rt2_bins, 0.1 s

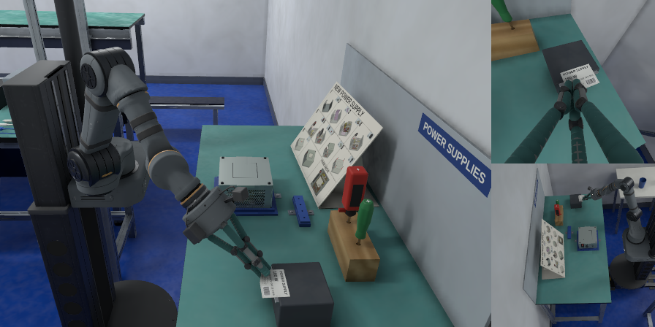R 483 -445 89, 68 -31 -67, 18 -81 56, 4. Base. Camera 401 -1066 688, 5 87 -48, 100 -4 3

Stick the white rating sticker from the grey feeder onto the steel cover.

0 128 128 128 128 135 128 254 128 128 128
